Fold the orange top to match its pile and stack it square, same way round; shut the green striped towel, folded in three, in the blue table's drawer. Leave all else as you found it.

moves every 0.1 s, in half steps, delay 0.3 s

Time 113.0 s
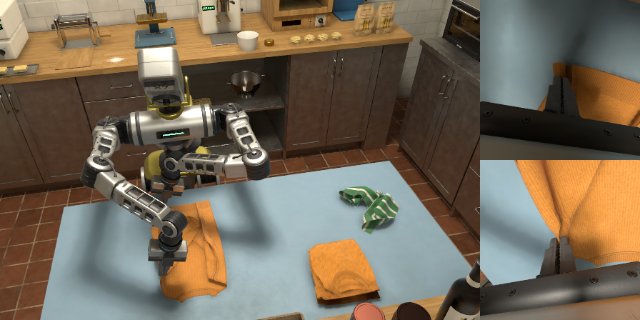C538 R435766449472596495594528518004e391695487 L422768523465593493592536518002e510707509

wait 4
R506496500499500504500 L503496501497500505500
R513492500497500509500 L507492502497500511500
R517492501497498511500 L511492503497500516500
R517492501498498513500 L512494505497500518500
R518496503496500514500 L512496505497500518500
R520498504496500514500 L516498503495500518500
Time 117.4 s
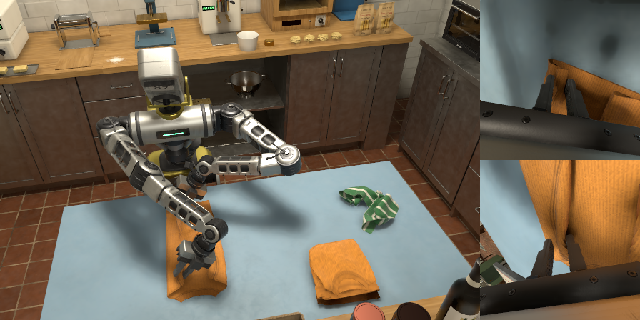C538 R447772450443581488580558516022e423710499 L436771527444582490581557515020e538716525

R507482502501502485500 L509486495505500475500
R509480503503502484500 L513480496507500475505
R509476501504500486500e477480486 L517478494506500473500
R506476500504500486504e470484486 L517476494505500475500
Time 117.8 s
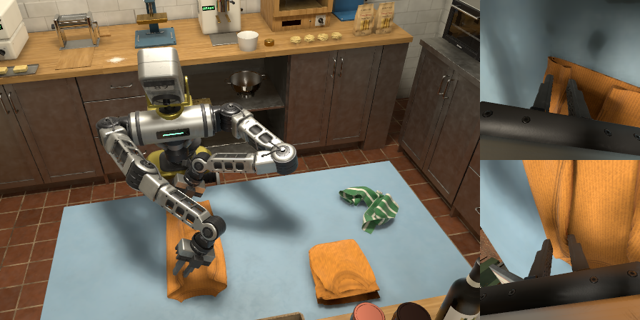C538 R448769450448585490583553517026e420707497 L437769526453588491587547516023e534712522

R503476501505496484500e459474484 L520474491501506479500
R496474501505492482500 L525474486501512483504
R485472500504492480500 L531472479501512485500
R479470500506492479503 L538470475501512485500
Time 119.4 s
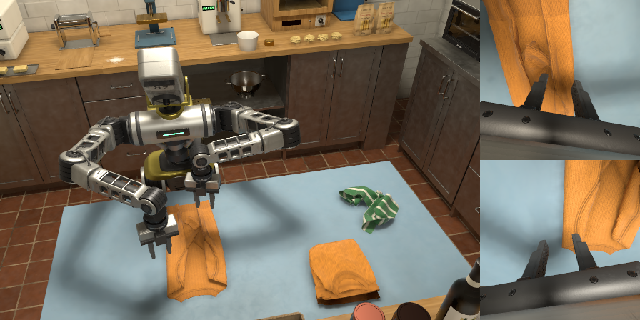C538 R436748453496600498591504541039e375689487 L467748503499600501599501490039e535689526

R486492509501488497500 L533492445500506500500
R487494511502490499500 L534492443498508501500e501496502
R489494510502490499500 L534494441498508501500e497498499
R489494510501488497500 L531494440500508500500
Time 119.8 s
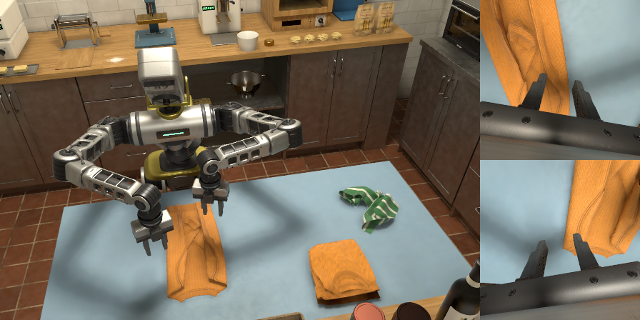C538 R433746455498600499587502548042e370688488 L475746492500600501599500484042e537690527

R491496511501488497500 L530498438500508500500
R493498511500490500503 L529498440499506498503
R496500508500494500500 L519500462
L506500487498502501500
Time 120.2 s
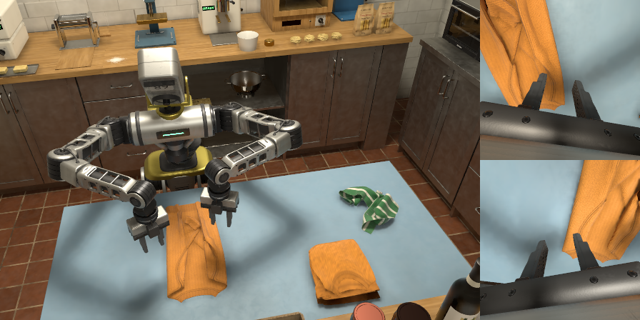C538 R430745457499600500583500556042e366688489 L482745478499600501597501478042e537691526

hold
hold
hold
hold
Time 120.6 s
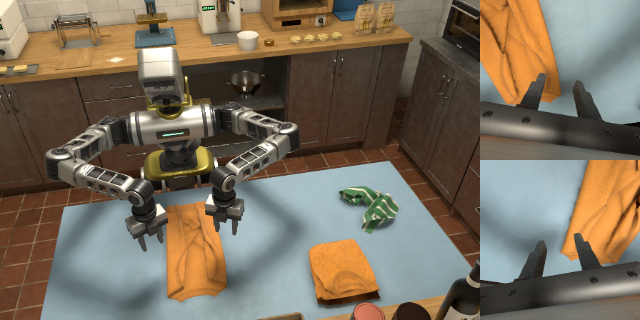C538 R429745458500600500581500559045e364688489 L486745472499600500597501475045e535692524

R501500497502508499500 L499500496502492499500
R503500495502514499500 L499500492502484499500
R502502493503518501500 L501502491503482501500
R502502493503520501500 L501502491503480501500
R503502491504524501500 L501502489504478501500
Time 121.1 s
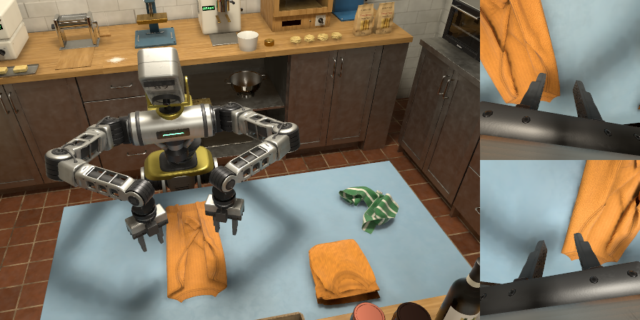C538 R430744458500600501583500556045e364688489 L485745471500600501598501479045e535692524

R501502491504526501497 L501502489504476501497
R503504491504526499500 L502504487504474501497
R503504491504526499500 L502504487504472501500
R503504489504528501500 L500504487504470501500
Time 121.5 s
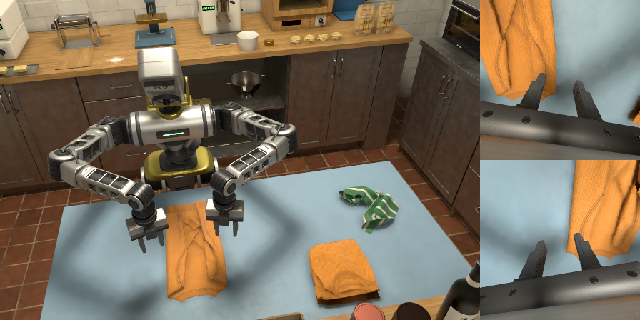C538 R430745457499600503590499543045e367688488 L486745469499600503600502493045e533692523

R505506488504530501500 L502506487504470501500
R505506488504532501500 L501508485504468501500
R505508488504532501500 L499508484504468501500
R505508488504534501500 L499508484504468501500
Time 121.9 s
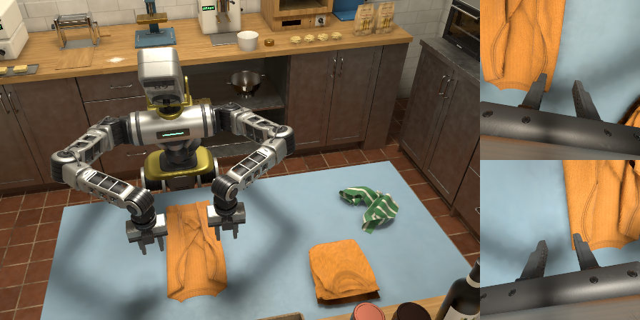C538 R431746454501600507598498521042e368689488 L486746466497600506598502517042e531693521

R505510488504534501500e512500498 L501508485504466501500e489498493
R505510488504534501500 L501510485504464501500
R506510487504536501500 L499510484504464501500
R506512487504536501500 L499512484504466501500
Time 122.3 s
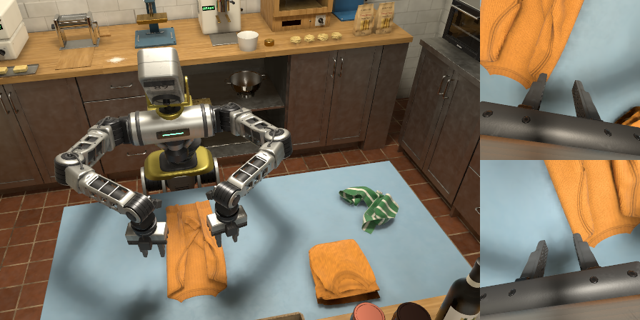C538 R432748451502599510600498495042e371691487 L486748463495599509591501541042e528694519

R506512486504536501500 L499510484505466503500
R506512487504536499500 L499510484503464503500
R508512487503534497500 L498512482503464503500
R510514486505534496500 L496516482501464504500
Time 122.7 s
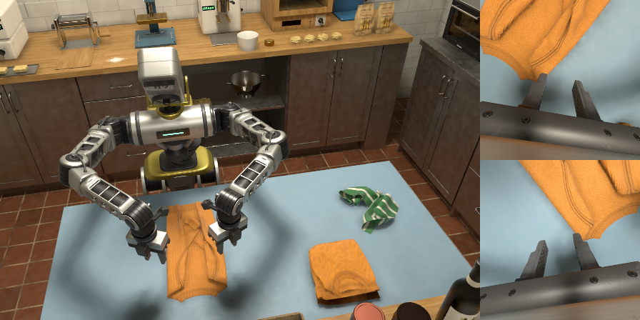C538 R433750448505599513595500468042e374692487 L486750459491599511577500564042e525695517

R510516486504536494500 L494518483502464506500
R511520488503534495500 L495518485502466506500
R511520488503534495500 L494518483500466506500
R513522487503534495500 L494522483502466506500
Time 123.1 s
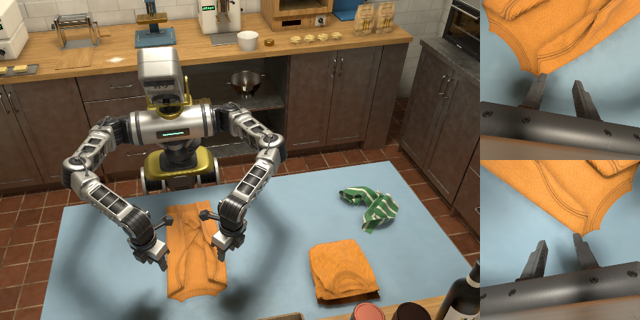C538 R435753445511598514583499444042e376694486 L485753455485598510556500583042e524697516

R512522486503532497500 L494524483501468504500
R513524487503532497500 L491524484501470504500
R513524489503530495500 L493524485501470504500
R511524488503528495500 L493522485499470504500
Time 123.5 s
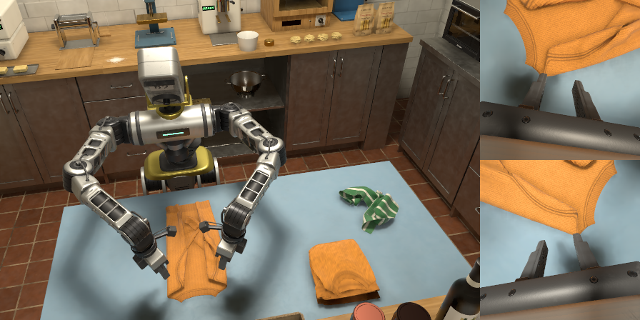C538 R438758443518598513565498424042e376697486 L484757451479598506532501595042e523700515

R511522488503528497500 L493522485499472504500
R511522490501526497500 L494524487502474506500
R512522492501526497500 L492522488501474504500
R512520492501524497500e506502500 L492520488501476504500
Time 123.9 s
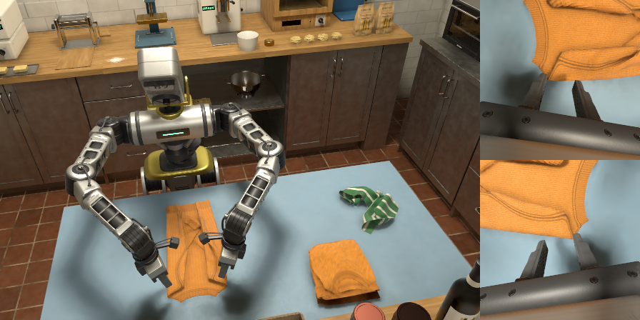C538 R440763440523597511546499411042e377701485 L483763448475597501509501600042e522703514

R510518491501520497500 L494520489501480504500e496506499
R508516491501518497500 L497518490501482502500
R506516494501516497500 L495512491499484503500
R505510496501510497500 L496508495501490502500
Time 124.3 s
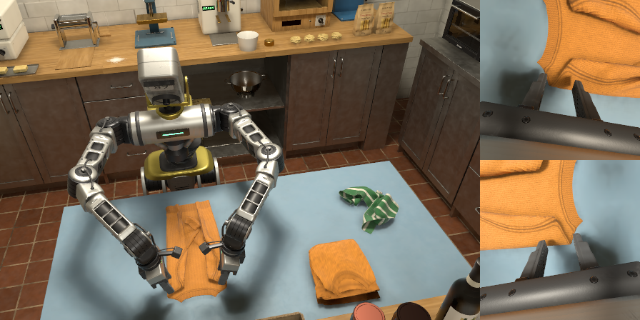C538 R443767438527596508530499405042e378703485 L481767446472596498492500600042e522706514

hold
L500500500500500500500
hold
hold
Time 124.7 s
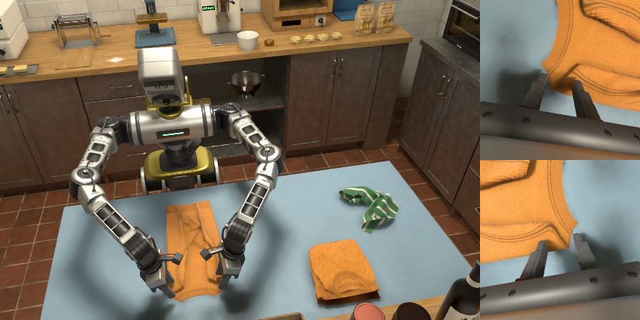C538 R444770437529595506519500402042e379704485 L480770444471595495481499598042e521707514

R498506501 L503506501
R496512501 L503512503
R494516502 L503518503
R494516500 L505518503497500499500
R496516499 L505516503
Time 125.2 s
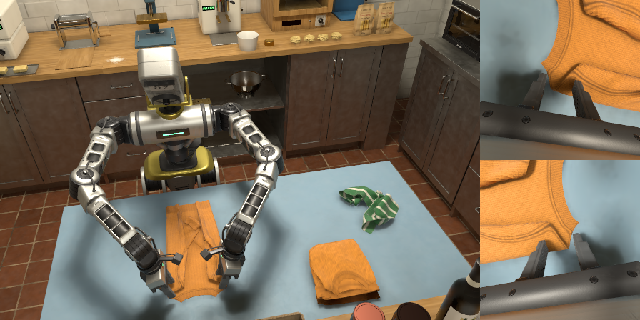C538 R444771437529595506519500402042e379704485 L481770444471595495481499598042e521707514

R496512501 L505514503
R496508501
hold
hold
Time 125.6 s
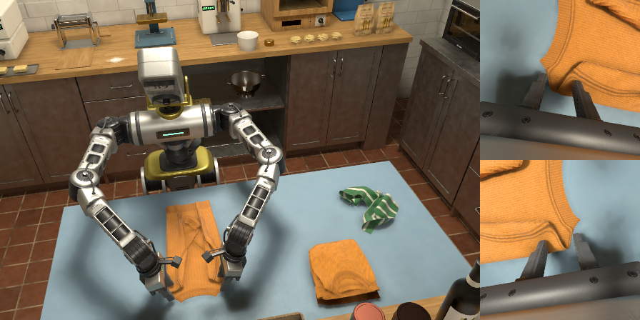C538 R443774437529595506519500402042e378706485 L482774445471596494481500598042e523709514

hold
R502500499 L500502500
R502504499 L498504501
R503506501 L498506501
R503506501
hold
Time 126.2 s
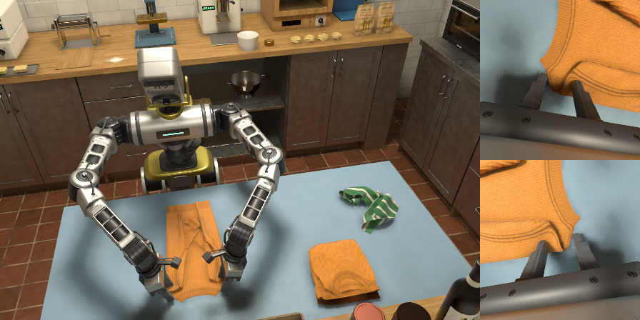C538 R443775437529595506519500402042e378706485 L482775445471596494481500598042e523709514

L498506501
R500506500
L500508500
R501506502501500502491 L498508501500500500490
R501506504 L497506505
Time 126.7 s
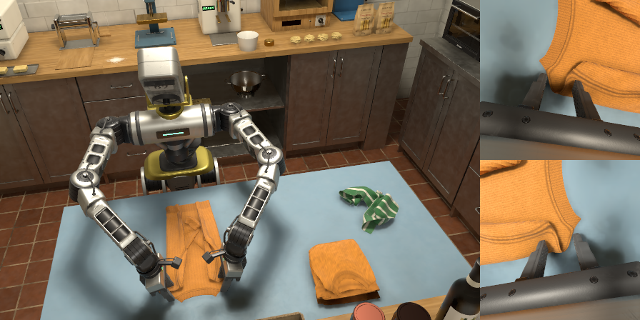C538 R443775437529595506519500402042e378707485 L482775445471596494481501598042e523710514

R500506506498500501490 L498506507500500500487
R498506507 L500508506
R498506507500500500492 L501506508500502500492
R499508509 L499506511
R498508507500500500493 L499508509500500500493
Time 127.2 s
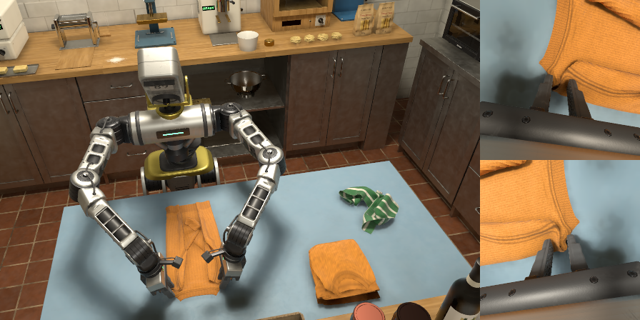C538 R443776438529596506519500402024e378706485 L481775446471596494481500598024e523709515

R497508509 L499508509
R496508508500500500495 L501508508502500499495
R497508509 L499508509
L500508506
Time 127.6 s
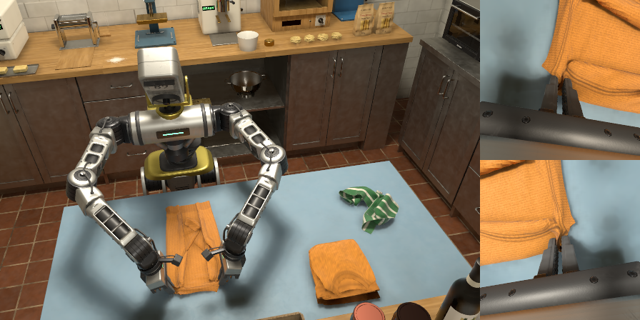C538 R443775440529596505519500402008e376706485 L481775447471595493481501598009e525709516

hold
hold
hold
L501508504
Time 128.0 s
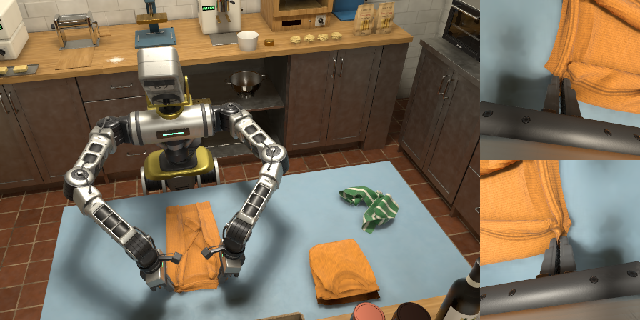C538 R442775441529595505519499402004e374705485 L480775449471595494481501598005e526709516

hold
L501508502
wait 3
R497496505 L502496506500500500500
R497484509 L503484510
R495470512498500501500 L502472512497498499500
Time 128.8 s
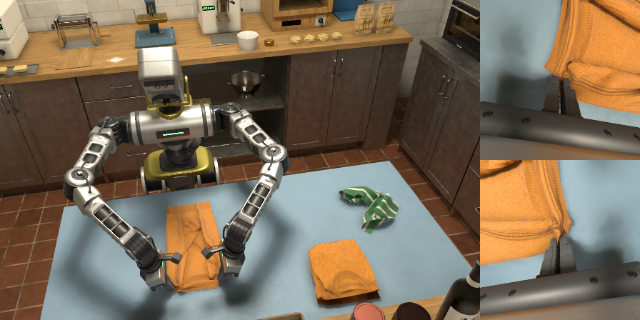C538 R442775441529595505519499402004e374705485 L480775449471595494481501598005e526709516

R495462516496500499500 L499462517
R496460520494500500500 L499460521495500497500
R495460523493500498500 L497460524493500498500
R494460527491500499500 L496458527491500499500
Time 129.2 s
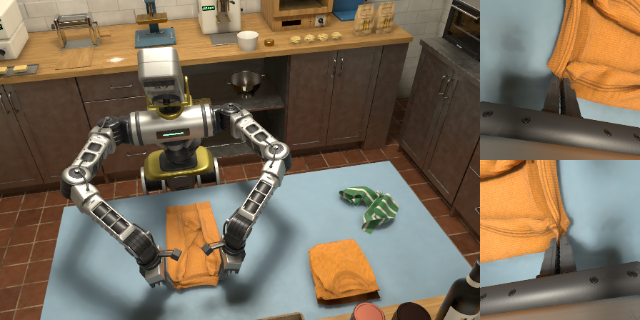C538 R442772443529596505519499402004e372703485 L481772451471595493481502598005e529707518

R493460532491500499500 L495458531491500499500
R495462535491500499500 L494462533491500499500
R493464536491500499500 L493466536491500499500
R493468536489500497500 L493470536489500497500
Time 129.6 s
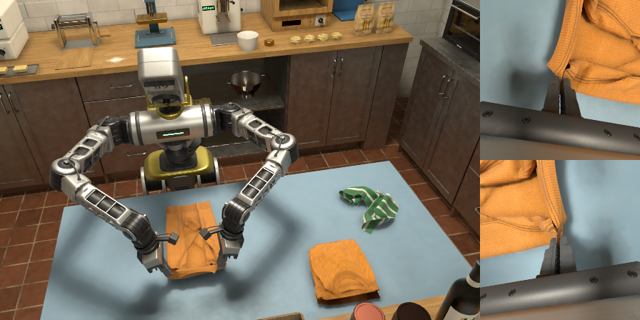C538 R441764447530595500519494402004e365696487 L480764455472595489481506598005e534701522

R495472535489500497500 L493472536489500497500
R495476535491498499500 L493476536489500499500
R494480533491500499500e480472517 L494480533491500499500
R493484532491500499500 L495484529493500498500e516482522
